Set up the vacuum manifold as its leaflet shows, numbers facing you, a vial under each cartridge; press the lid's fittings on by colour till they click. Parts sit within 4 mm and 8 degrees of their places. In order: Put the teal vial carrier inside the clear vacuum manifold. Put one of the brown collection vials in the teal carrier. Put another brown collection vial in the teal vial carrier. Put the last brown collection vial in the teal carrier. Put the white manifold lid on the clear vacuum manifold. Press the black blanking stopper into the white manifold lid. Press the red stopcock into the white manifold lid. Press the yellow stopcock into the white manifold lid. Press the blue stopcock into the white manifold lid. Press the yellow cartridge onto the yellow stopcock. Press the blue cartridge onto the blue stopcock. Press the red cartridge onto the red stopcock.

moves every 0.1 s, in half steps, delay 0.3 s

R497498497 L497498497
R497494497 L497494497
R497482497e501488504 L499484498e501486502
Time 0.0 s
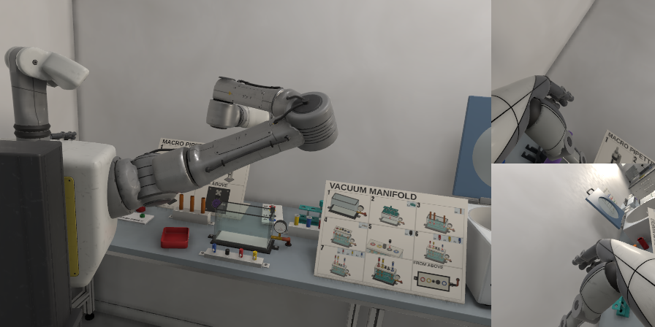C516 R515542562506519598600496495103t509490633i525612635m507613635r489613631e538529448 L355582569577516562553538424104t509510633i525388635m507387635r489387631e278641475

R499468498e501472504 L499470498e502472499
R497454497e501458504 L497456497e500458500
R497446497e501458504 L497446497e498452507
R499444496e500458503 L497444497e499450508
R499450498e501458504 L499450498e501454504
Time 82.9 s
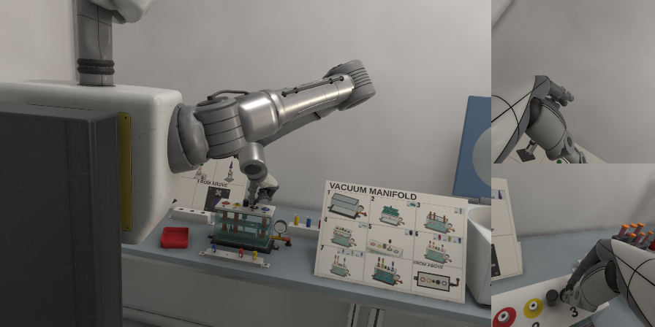C516 R516612541475591534581500559002t516537635i517563635m507547573r489545565e566510482 L422549566589516543535538414104t509510633i525388635m507387635r489387631e327607491

R500502497t501519493r500501497
R500506497t501519493i503482493m500500497r500501497
R500508497t502519493m500501497r500501498
R498512499t502520493i503480492
R500516497500500500500t502524491i504477490r500501499
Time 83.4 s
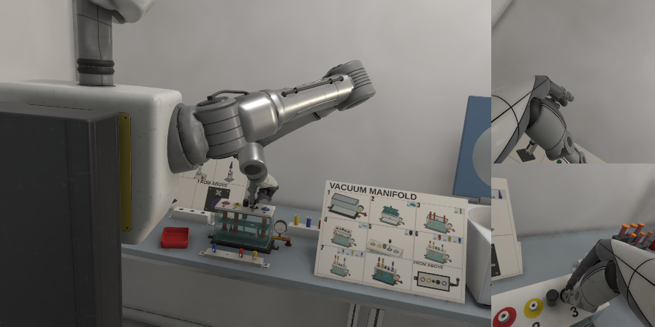C516 R516613542475591534581500559000t517538634i518563636m507547571r489546563e565510483 L422549566589516543535538414104t509510633i525388635m507387635r489387631e327607491

R500520497t503528489i505473488
R498522499t503531486i504470485
R499522502t504533484i500467482
Rt505537482i505464480
R500512500t505536482
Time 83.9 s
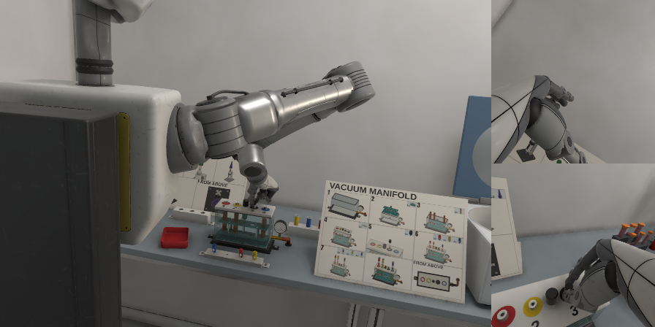C516 R516614541475591535581499559000t517539634i522562636m507548568r489547560e566511483 L422549565589516543535538414104t509510633i525388635m507387635r489387631e327607491

R500504500t505536482
R498498499t505537482i507464480
R498494499t505537482
R500492497t505537482
R498492496t504535484i506467483m500501499
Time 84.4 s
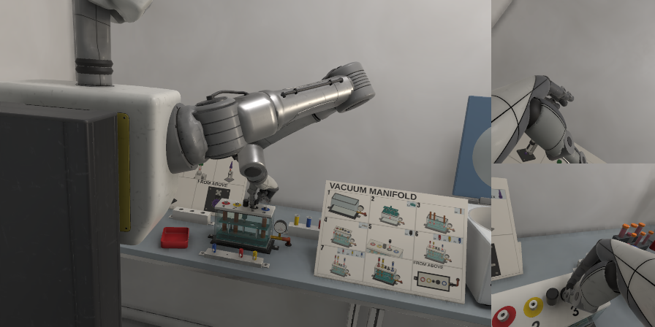C516 R516613542475591534581500559000t517539634i517562635m507548568r489547560e566511483 L422549566589516543535537414104t509510633i525388635m507387635r489387631e327607491

Rt503527489i505474489r500500499
Rt502519493i503482493m500501498
Rt502518494i503482493m500500499
Rt502519494
Rt502519494m500500501
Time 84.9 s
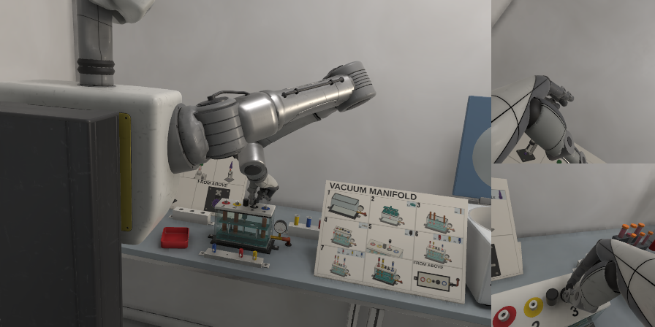C516 R516613542476591534581500559001t517539634i517562636m507549567r489547560e566510482 L422549566589516543535538414104t509510633i525388635m507387635r489387631e327607491

Rt502519493
Rt501514496i501487496
R500500497t500504499i500496499m500500499
Rt500499500i500501500m500500499
R498500499
Rt500499500
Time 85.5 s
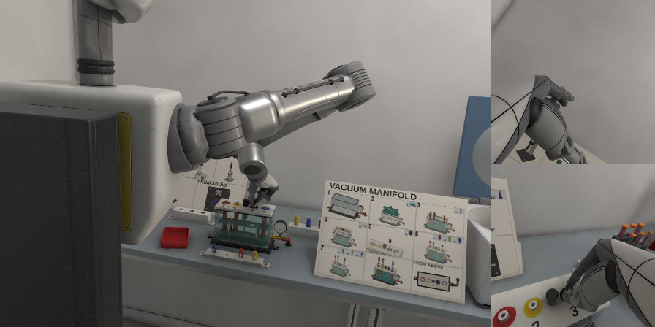C516 R516613542475591534581500559002t516538635i518563636m507549567r489547559e566510482 L422549566589516543535538414104t509510633i525388635m507387635r489387631e327607491

Ri500501500
R500496497t500497499i500503499
R500482497t499494499i499507499m500499504r500498504
R498466493500502500500t499494499r500498505
R491462475502508501500m500499508r500499506e498478493
R482472451503518502500i499501500m500500506r500499506
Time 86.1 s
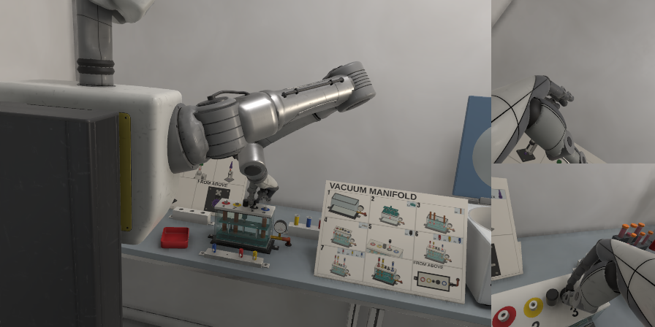C516 R516613542475591534581500559006t516535635i518566636m507549566r489547559e566510482 L422549566589516543535538414104t509510633i525388635m507387635r489387631e327607491

R476502426504526501500m500501505r500499506
R470536411506532502500m500500502r500499505
R467562411506534502500m499500502
R471576420506534502500m499500502e455614581
R476584430506534502500t500501500m500500502e446622577
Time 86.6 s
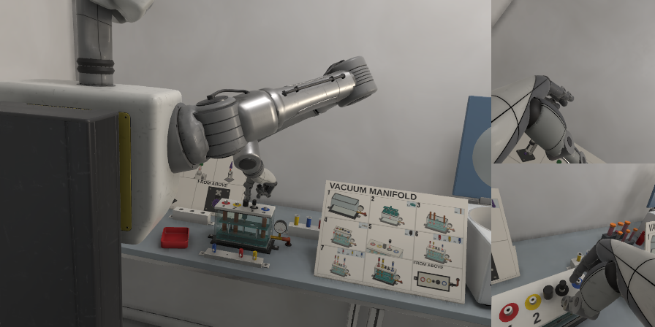C516 R513608531479590539588500547014t515530634i516572635m507548575r489544569e564512485 L422549566589516543535538414104t509510633i525388635m507387635r489387631e327607491

R479588443506532502500m500500502e432610574
R482586458506530502500m500500502e425590568
R488578473504524501500m500500502e426570554
R494566485503518500500e443550537
R499554492501512498500m500499501e465542519
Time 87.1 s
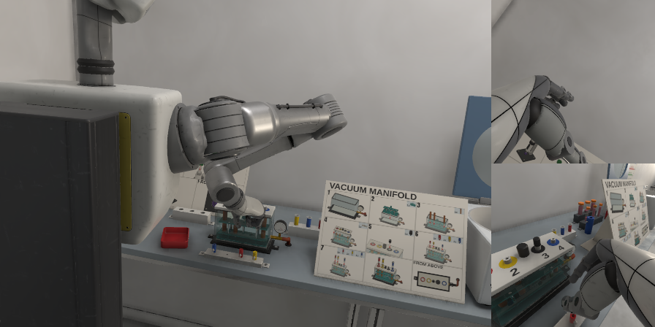C516 R508628514490587549598500520013t515530634i516572635m507548578r489544571e550539504 L422549566589516543535537414104t509510633i525388635m507387635r489387631e327607491

R500538497m500499501
R500526497
R500514497
hold
R498500499
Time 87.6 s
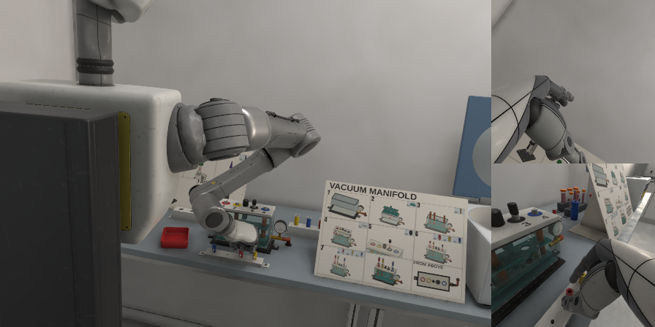C516 R507642511496586552600500508012t515530634i516571635m507547580r489544571e541550509 L422549566589516543535538414104t509510633i525388635m507387635r489387631e327607491

hold
hold
Rt500499500i500501500
R502500497t500503500i500497500
Rt501504500i500496500
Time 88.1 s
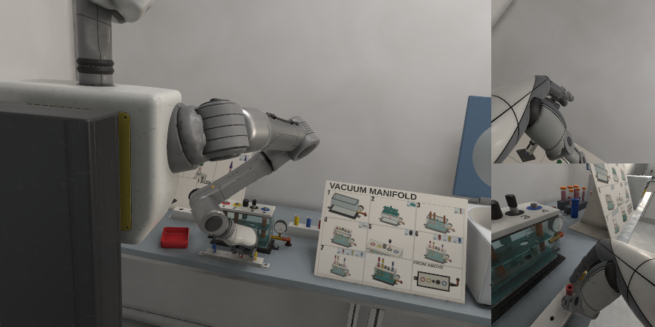C516 R507644511496586551600500509012t515530634i516572635m507547580r489544571e541550509 L422549566589516543535538414104t509510633i525388635m507387635r489387631e327607491

hold
Rt500503500i500496500
Rt500503500i500496500
Ri500496500
Rt500503500i500495500
Rt501503500i501495500
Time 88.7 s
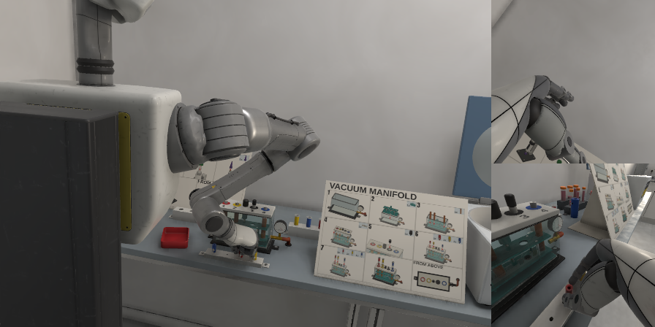C516 R507644511496586551600500509005t516535634i517566635m507547580r489544571e541550509 L422549566589516543535538414104t509510633i525388635m507387635r489387631e327607491

Ri501495500
R501496498t500502499i501497499
R500482500t500505499i500495498m500500497r500500498
R500464500r500500497
R498442503t501507498i501494498m500500496r500500497e487438517
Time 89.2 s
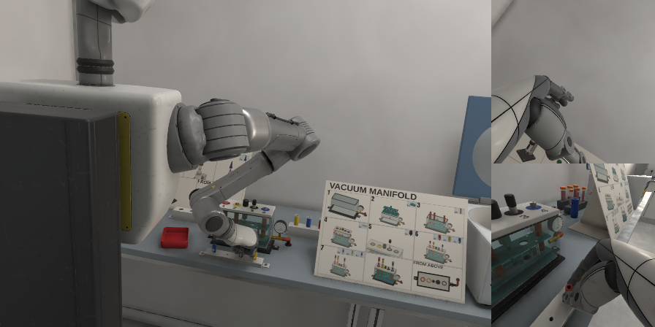C516 R507644511496586551600500509001t516537634i517562636m507547580r489544571e541550509 L422549566589516543535538414104t509510633i525388635m507387635r489387631e327607491

R494424511t501507498m500500497r500500497e481416521
R488406526t501506498m500500497r500500497e489400511
R482396539m500500497r500500497
R476400554
R471410566m500500497r500501498
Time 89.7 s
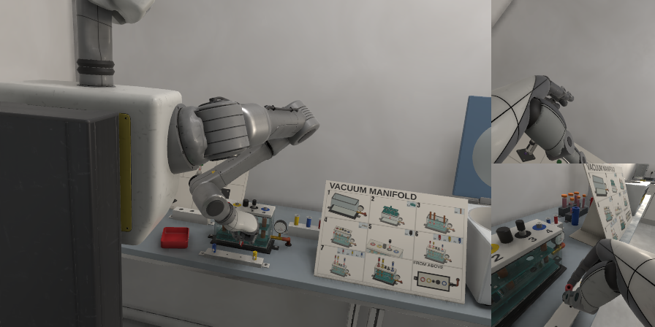C516 R506628514496586551600500509001t516538634i518562635m507547575r489544567e540534511 L422549566589516543535537414104t509510633i525388635m507387635r489387631e327607491

R467424578
R465436584
R465452581
R467468575
R471488564
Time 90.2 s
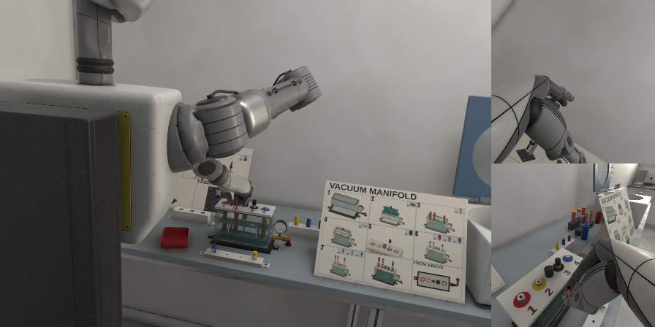C516 R498607532496586551600500508001t516537634i518562635m507547572r489545564e538513510 L422549566589516543535538414104t509510633i525388635m507387635r489387631e327607490

R479506550502500501500
R488518529
R496520512
R500514500e494508505
R501506496
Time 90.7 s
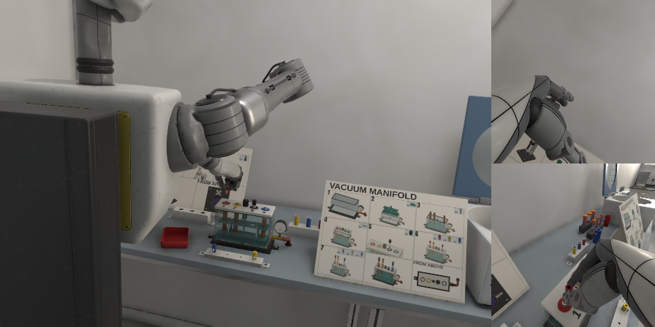C516 R492605547496586551600500508001t516537634i518562635m507547572r489545564e533511513 L422549566589516543535537414104t509510633i525388635m507387635r489387631e327607490

hold
hold
R501500498
hold
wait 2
R500500497
